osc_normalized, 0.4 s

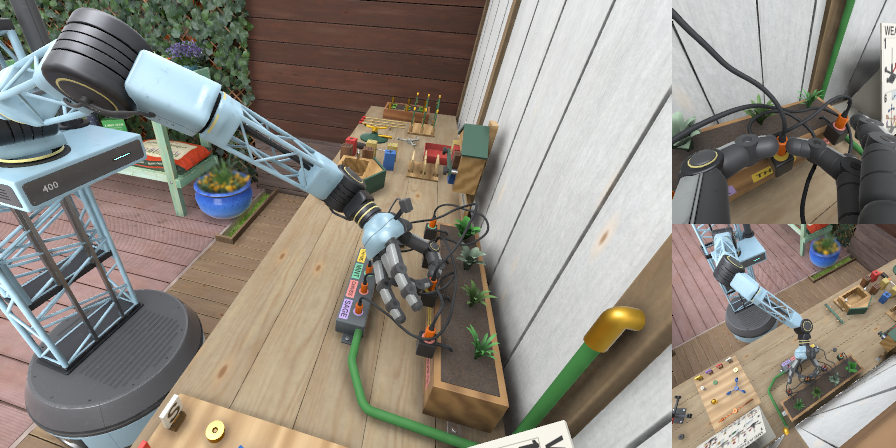R 1079 5 139, 83 -41 -37, -44 -90 0, 7, tips 0 -19 159, 30 94 177, 0 12 161, -30 94 176. Camera 1020 -504 586, -23 79 -56, 95 31 5

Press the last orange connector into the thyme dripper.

[0.001, 0.000, -0.028, 0.000, 0.000, 0.000, 1.00, 0.000, 0.000, 0.000, 0.000, 0.000, 0.000, 0.000, 0.000, 0.000, 0.000, 0.000, 0.000]
